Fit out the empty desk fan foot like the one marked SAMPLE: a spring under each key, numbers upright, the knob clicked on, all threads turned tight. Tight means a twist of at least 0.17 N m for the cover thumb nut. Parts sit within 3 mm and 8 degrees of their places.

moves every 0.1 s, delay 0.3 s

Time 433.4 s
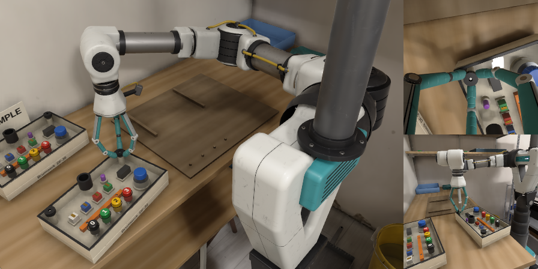C540 R446660424500600500508500400017t500485699i514507699m488509699e525600464

hold
hold
R501498499500508500500t500517494i475491490m518480489
R501498498500515500500
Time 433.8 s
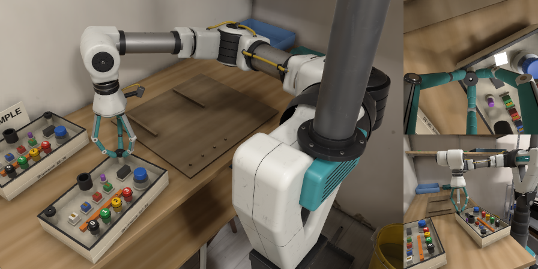C540 R446660424500600500500500400017t500485699i514507699m488509699e525601464

R501498498500521500500
R501498498500522500500
R501498498500517500500
Rm517479490
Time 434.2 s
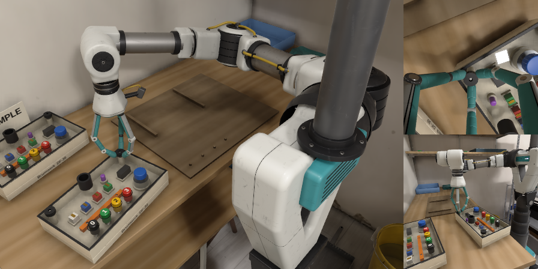C540 R446660424500600500488500401017t500485699i513507699m488509699e525601464

hold
hold
Ri475492490m517478489
hold
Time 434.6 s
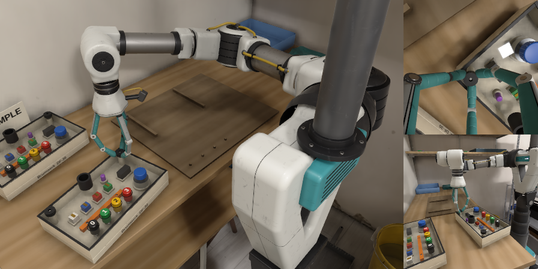C540 R446660424500600500474500403017t500485699i513507699m488509699e525601464

R501498499500503500500
R501498499500509500500
R501498499500511500500i475493490m516477489
hold
R501498498501505499500
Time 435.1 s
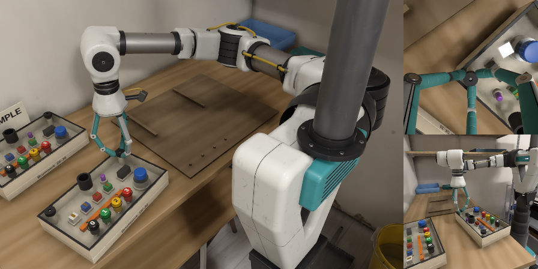C540 R446660424500600500471500404017t500485699i513507699m488509699e525601464

Ri474493490m519485491
Ri474491490m521491492
R500498497500501500500m522492492
Rt500512496i480493493m517494494
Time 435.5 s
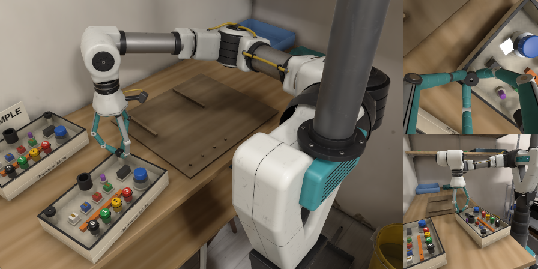C540 R446660424500600500464500407017t500486699i514508699m485500698e525601463

Rt500504499i493498498m506497498
R501498497t500499500i500501500m499499500
Rt500499500i500501500m498500500
Rt500498500i501501500m498500500
Rt500498500i502501500m499501500
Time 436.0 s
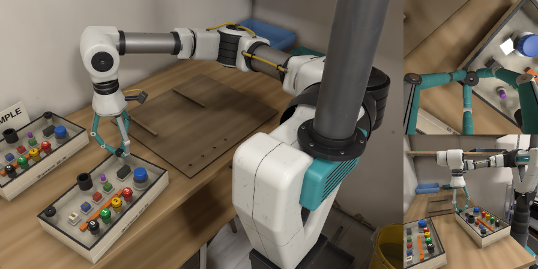C540 R446660424500600500464500407019t500485699i515507700m485501698e524601463

Rt500495500i505503500m496504500
Rt500488500i509506500m492509501
Rt500484500i513508500m488513501
Rt500483500i515509499m486513500
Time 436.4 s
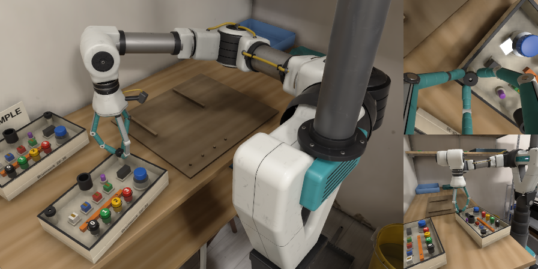C540 R446660424500600500464500407026t500481699i517509700m482503699e524601463

Rt500488500m489510500
Ri506504500
hold
hold
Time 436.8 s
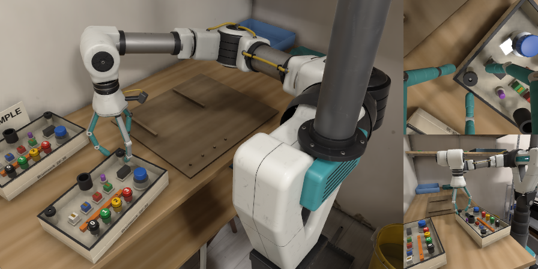C540 R446660424500600500464500407065t500461699i533519699m466518699e524601463

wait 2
R500498499
hold
R500496499
R500487499
R501475498500499500500e500483502
R504460497500494500500e501466504
R509449496500488500500e505457506
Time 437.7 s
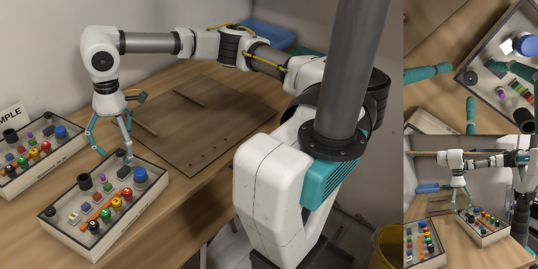C540 R446660424500600500464500407070t500459699i536521700m464520699e524601463

R516445494500482500500e508452506
R521448492500479500500e513456507
R523456491500478500500e516460507
R521466492500480500500e514467505
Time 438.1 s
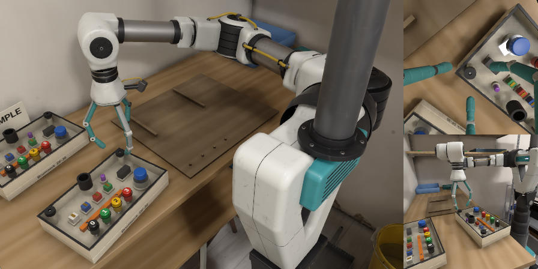C540 R448648423500600500471500404070t500459699i536521700m464520699e525589465

R514478494500486499500e510477503
R508489496500492499500
hold
hold
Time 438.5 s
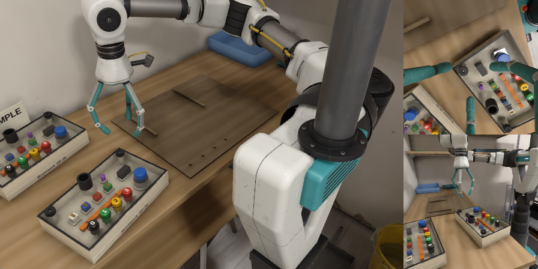C540 R454634421499600500493500400070t500459699i536521700m464520699e530577466

hold
hold
hold
hold
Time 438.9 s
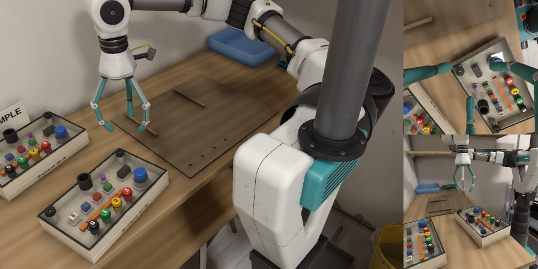C540 R456633421500600500498500400070t500459699i536521700m464520699e530576466

hold
hold
hold
hold
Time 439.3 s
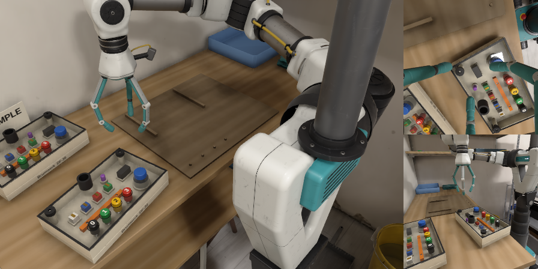C540 R456633421500600500498500400070t500459699i536521700m464520699e530576466

hold
hold
hold
hold
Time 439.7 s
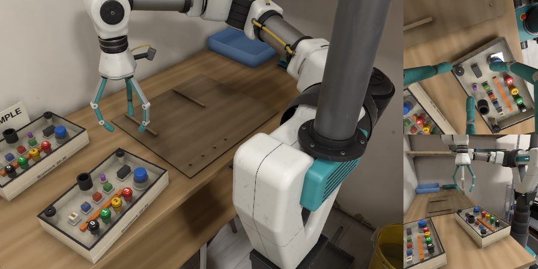C540 R456633421500600500498500400070t500459699i536521700m464520699e530576466

done
